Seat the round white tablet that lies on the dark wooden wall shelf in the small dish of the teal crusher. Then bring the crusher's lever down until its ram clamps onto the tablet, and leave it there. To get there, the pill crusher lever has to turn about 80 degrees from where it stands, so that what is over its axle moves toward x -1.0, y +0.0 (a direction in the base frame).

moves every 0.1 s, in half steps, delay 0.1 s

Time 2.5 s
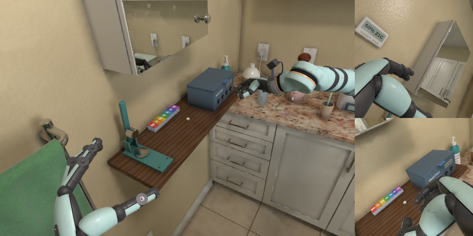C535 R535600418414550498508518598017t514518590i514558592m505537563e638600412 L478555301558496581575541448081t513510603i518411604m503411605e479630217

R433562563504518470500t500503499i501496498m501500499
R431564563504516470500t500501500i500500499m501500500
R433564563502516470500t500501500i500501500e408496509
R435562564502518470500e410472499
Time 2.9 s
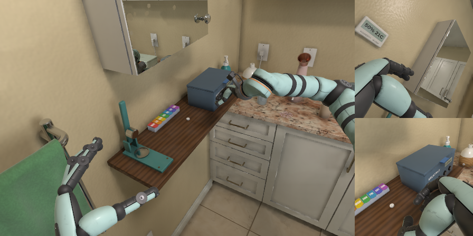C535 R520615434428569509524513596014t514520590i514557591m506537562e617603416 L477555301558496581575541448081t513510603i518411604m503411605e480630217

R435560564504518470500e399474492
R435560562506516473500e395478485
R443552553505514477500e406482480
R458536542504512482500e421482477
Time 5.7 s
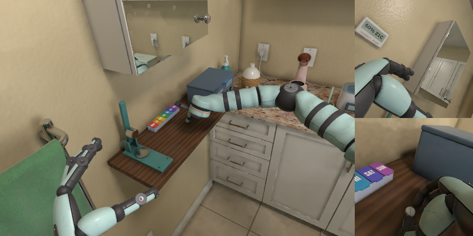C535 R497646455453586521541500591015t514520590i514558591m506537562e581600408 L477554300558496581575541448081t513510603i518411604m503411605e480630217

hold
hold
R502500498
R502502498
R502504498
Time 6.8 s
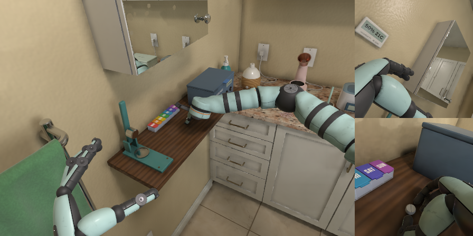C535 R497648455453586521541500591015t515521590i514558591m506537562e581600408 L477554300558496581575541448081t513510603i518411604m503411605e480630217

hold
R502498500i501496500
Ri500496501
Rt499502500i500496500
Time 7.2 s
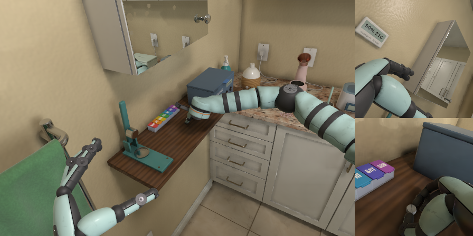C535 R497648455453586521541500591007t515525590i515553591m506537562e581600408 L477554300558496581575541448081t513510603i518411604m503411605e480630217

R502500500t499502500i500495500
Rt499499500i500499500
Rt500501499i500498498m500500499
Rt500502499i500497498m500500497
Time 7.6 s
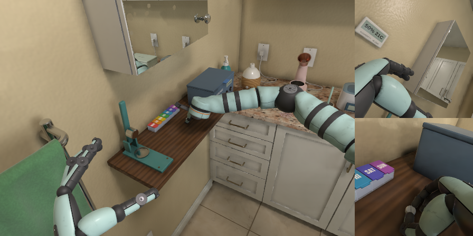C535 R497648456453586521541500591006t515525590i515550592m506537562e580600408 L477554300558496581575541448081t513510603i518411604m503411605e480630217

Rt501504499
Rt500503499m500500497
Rm500500497
Rt500503499i501496499
Rm500500498
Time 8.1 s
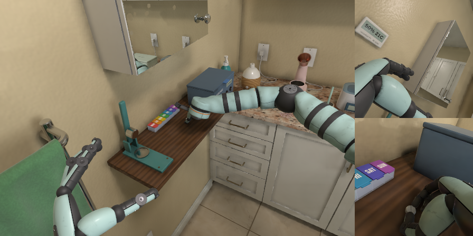C535 R497648455453586521541500591005t515526590i515550591m506537558e580600408 L477554300558496581575541448081t513510603i518411604m503411605e480630217

hold
hold
R502492500t500504499m500500499
R502484498
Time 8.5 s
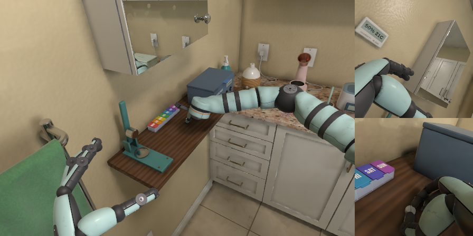C535 R497647456453586521541500591005t515526590i516550592m506537556e580600408 L477554301558496581575541448081t513510603i518411604m503411605e480630217

R502472498t500505498i500495498
R501464496i500496498m500500498
R490466479500496502500t500504499i500497499m500500499
R478476458500492502500
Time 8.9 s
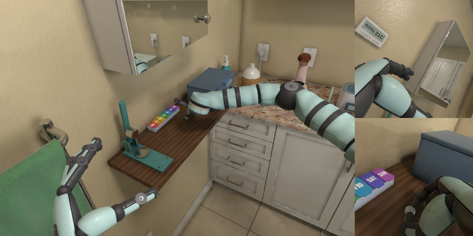C535 R496642454453586520539500592005t515526590i515550592m506537555e580597408 L477554301558496581575541448081t513510603i518411604m503411605e479630217

R466484441501488504500
R458490431501484504500i501496498
R454490429501484504500
R454490429499484504500
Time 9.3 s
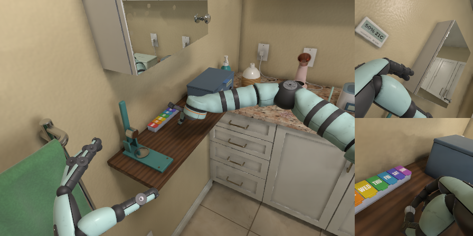C535 R486639439448584516529500596005t515526591i515550592m506537555e576595405 L477554301558496581575541448081t513510603i518411604m503411605e480630217

R458490429499484504500
R458490429501484504500
R456490429501484506500
R456490429501484506500
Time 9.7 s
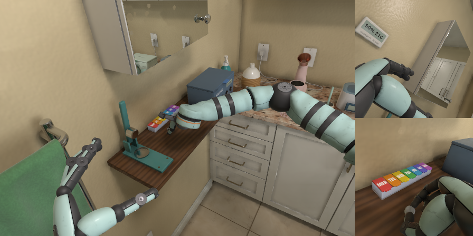C535 R475637423444582509518501598005t515526591i515550592m506537555e570595401 L477554300558496581575541448081t513510603i518411604m503411605e480630217

R456492429501484504500e466492470
R458492431499484504500
R463490437499486504500
R467492446501488504500
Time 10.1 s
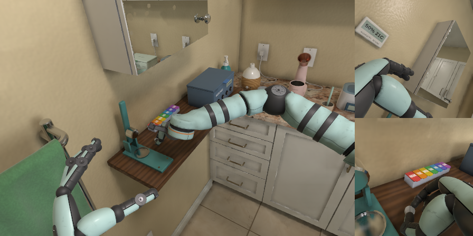C535 R465636408441581503506501600005t515526591i515550592m506537555e563593395 L477554300558496581575541448081t513510603i518411604m503411605e479630217

R475492456501490504500
R481494467500492502500
R487494477500494502500
R493496484500494502500
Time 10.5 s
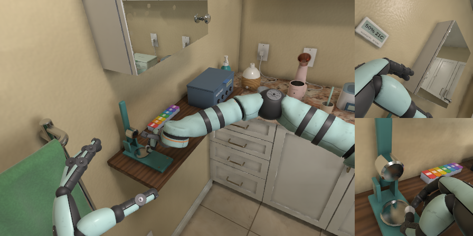C535 R460635400440580500500500600005t515526591i515550592m506537555e559594391 L477554300558496581575541448081t513510603i518411604m503411605e479630217

R499496494
hold
hold
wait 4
R498502508
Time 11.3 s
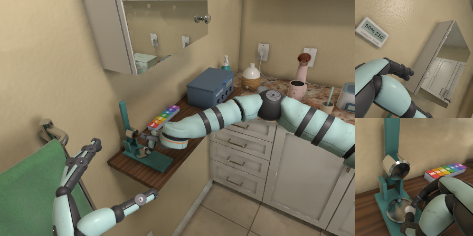C535 R459635399439579499498500600005t515526591i515550592m506537555e559594391 L477554300558496581575541448081t513510603i518411604m503411605e479630217

R493506513
R486510515500502500500t501504498
R482514519
R484518519
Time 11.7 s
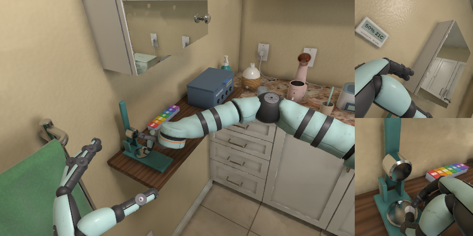C535 R456638402440580499499501600005t515526591i515550592m506537555e556597389 L477554300558496581575541448081t513510603i518411604m503411605e479630217

R486520515t501505498
R494516509t501504498m500500499
R502514502i500497499
R504510501m499500500
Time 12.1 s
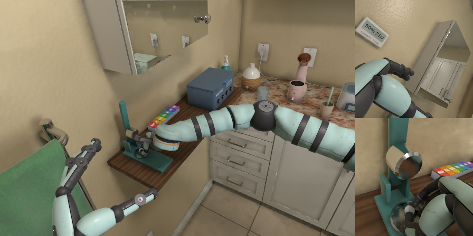C535 R453642405440580499499501600005t516526591i515550592m506537554e555601387 L477555300558496581575541448081t513510603i518411604m503411605e479630217

R504504501
R504500501m500500501
hold
hold
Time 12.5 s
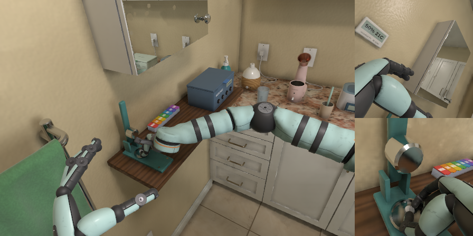C535 R453644405439580499499500600005t516526590i515550592m505537555e554602387 L477554300558496581575541448081t513510603i518411604m503411605e479630217

Rt500502499
Rt500501500i500499500
Rt500499500i500501500
Rt500499500i500502500
Rt500497500i500503500
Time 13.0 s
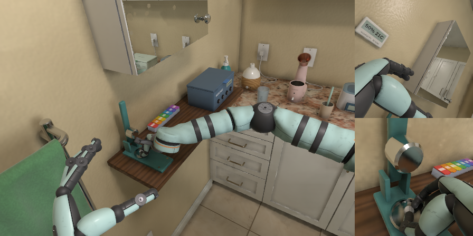C535 R453644405439580499499500600005t516526590i515550592m506537555e554602387 L477554300558496581575541448081t513510603i518411604m503411605e479630217

Rt499495501i499506500m500500502
Rt499497500m500500504
Ri499504499m500500505
hold
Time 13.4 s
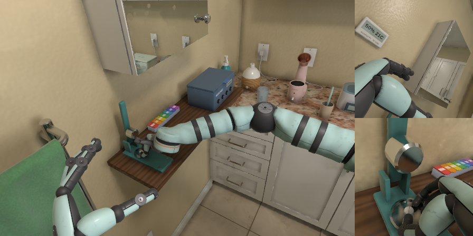C535 R453644405439580499499500600011t515522591i514556592m506537559e554602387 L477554300558496581575541448081t513510603i518411604m503411605e479630217

R504492501i500502500
R504484499
R507472497m500500501
R511460494i500499500
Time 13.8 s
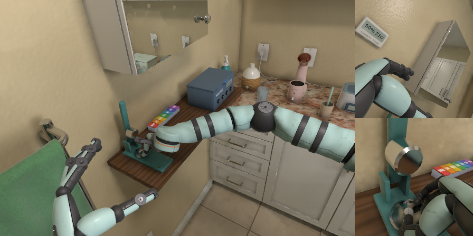C535 R453641404439580499499500600012t515522590i514557592m506537560e555600387 L477555300558496581575541448081t513510603i518411604m503411605e479630217

R531452482m500500502
R550448470
R550458470
R538470477
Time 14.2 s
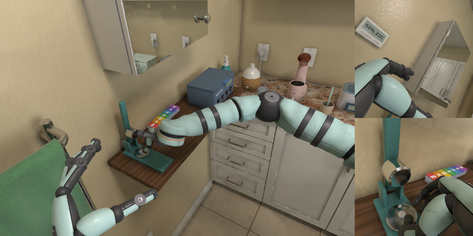C535 R460632400439579500499500600012t515522590i514556592m506537562e561591392 L477554300558496581575541448081t513510603i518411604m503411605e479630217

R521484488
hold
hold
hold
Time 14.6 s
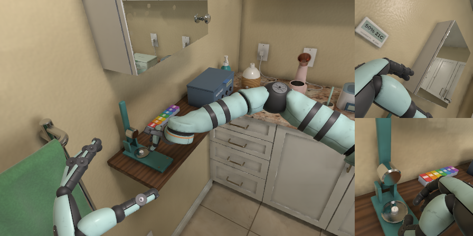C535 R463630398439579499499500600012t515522590i514556592m506537562e563589393 L477555300558496581575541448081t513510603i518411604m503411605e479630217

hold
Rt500498504i499503505
Rt500489511i498513512
R504496501t499478514i498525513
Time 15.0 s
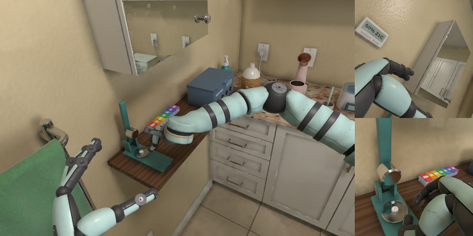C535 R464630398439580499499500600014t515521592i514558595m506537562e563589393 L477554300558496581575541448081t513510603i518411604m503411605e479630217

Rt499472509i500525507
Rt499478503i501519500
Rt499488499
Rt499495499
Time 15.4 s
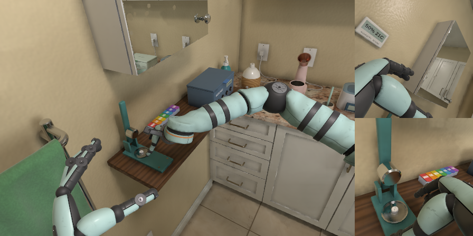C535 R464630398439580499499500600057t514493604i513587605m506537562e563589393 L477554300558496581575541448081t513510603i518411604m503411605e479630217

hold
R504494501500500502500t499506501i500498501
R503480505501502513500t500512501i500492502
R504464511503504523500t500512501i500489502
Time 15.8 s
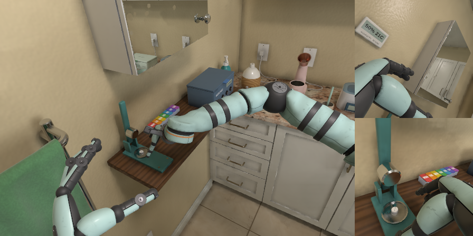C535 R463628398436577500500500600053t513496605i513586605m506537562e564588393 L477555300558496581575541448081t513510603i518411604m503411605e479630217

R503450515503506533500t500511500i500488501e520482511
R504440519505506542500t500510500i500489500e521472507
R504438519505506544500t500510500i500491500e523470505
R502438519505506544500t500505500i500491500e513474499
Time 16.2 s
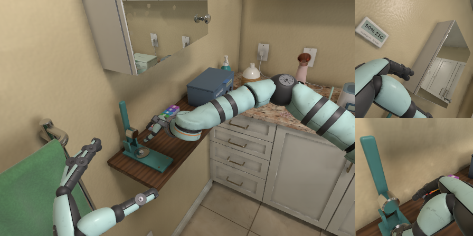C535 R463613403415552506506497600031t513510605i513571606m506537562e569582395 L477554300558496581575541448081t513510603i518411604m503411605e480630217

R502438521505508544500t500503500i500497500e509478496
R496438520505508542500t500502500i500497500e500468482
R477442520505506534500i500497499e481472467
R461446518503504525500t500505499i500493499m500500498e468492467
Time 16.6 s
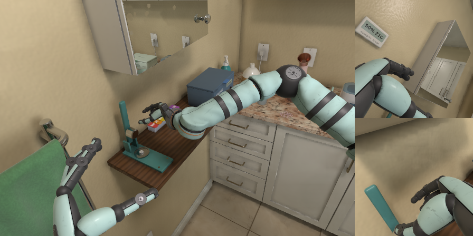C535 R460601407405528512511496599027t513512605i513567606m506537562e569576392 L477554300558496581575541448081t513510603i518411604m503411605e479630217

R454464513t500501500i500498500m499500500e460508467
R455482509i500501500e459512464
R464488506500500502500m500500501e462512467
R475490503t500499500e473510474
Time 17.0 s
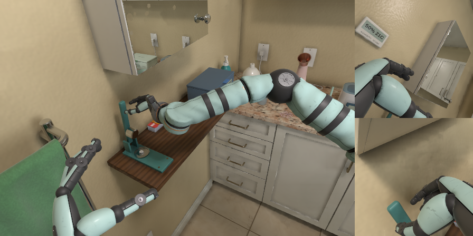C535 R449596409403522512512496599025t513513605i513565605m505537562e561577385 L477555300558496581575541448081t513510603i518411604m503411605e480630217

R482494496e476510476
R488496489e476510478
R494498482
R499498475500502498500
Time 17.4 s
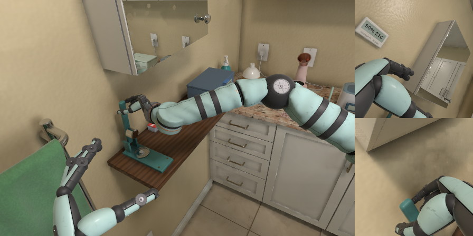C535 R446596407403522512512496599026t513513605i513566605m505537562e558577380 L477555300558496581575541448081t513510603i518411604m503411605e479630217

R517498469497510493500
R535500463493520486500
R543502462490526481500
R545508465490528479500
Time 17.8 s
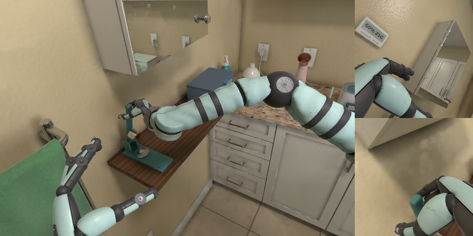C535 R451597400408531523524499597027t513513605i513567605m505537562e558571375 L477554300558496581575541448081t513510603i518411604m503411605e479630217

R541514464490526479500
R538518467490526479500i499497500
R533518472492524482500
R525514477493518486500i498494500m499499500
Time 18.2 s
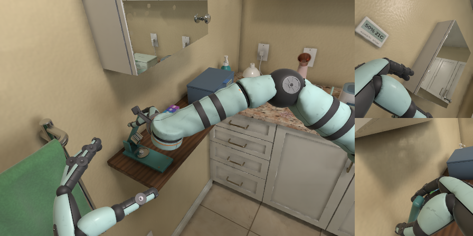C535 R460602394420546538543501590028t513513605i514570606m506537563e556568368 L477555301558496581575541448081t513510603i518411604m503411605e479630217

R520510482494514489500
R518506485496510491500i498492500
R516500499496510491500i497492499
R518496512496512491500i497491499m499499499
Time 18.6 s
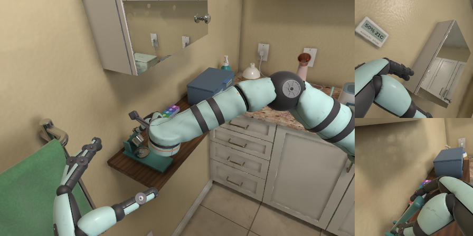C535 R463604393426552543551501586025t513513605i514566606m505536562e555568365 L477554300558496581575541448081t513510603i518411604m503411605e479630217

R519500516496512491500i496492498
R519508514496512491500i499499499
R519508508497508493500i500503500
R516506499497504495500i500505501m500501500
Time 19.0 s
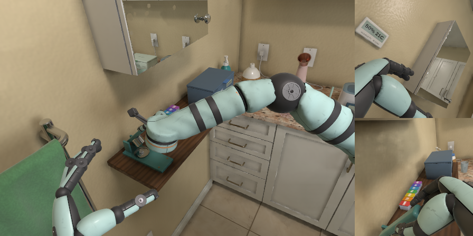C535 R466606395432557546556500583024t513513605i513562605m505536562e554568364 L477555300558496581575541448081t513510603i518411604m503411605e479630217

hold
hold
hold
R504498501
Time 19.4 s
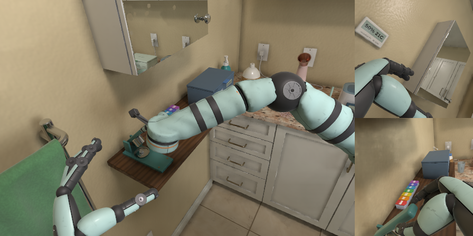C535 R467606395433558546557500582026t513513605i512566606m505537562e555568364 L477554300558496581575541448081t513510603i518411604m503411605e479630217

Rt500503500i500496500
Rt500506500i500494500
Ri500494500
Rt500505500i500493500
Rt500504500i500493500
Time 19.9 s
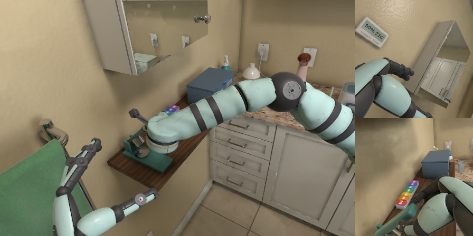C535 R467606395433558546557500582017t513518605i513560606m505537562e555568364 L477554300558496581575541448081t513510603i518411604m503411605e479630217

Rt500504500i500493500
Rt500505500i501493500
Rt500505500i501493500
Rt500501500i500496499
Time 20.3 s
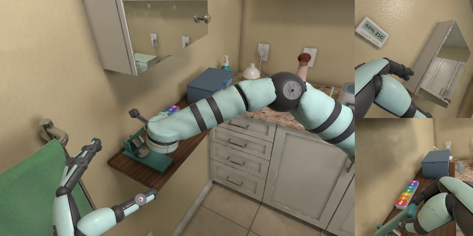C535 R467606395433558546557500582011t513522605i513554606m505537562e555568364 L477554300558496581575541448081t513510603i518411604m503411605e479630217

Rt500504499i501493498m500500499
Rt500505498m500500497
R509502496498500498500
R514510491495500493500
R519520486492500488500m500500497
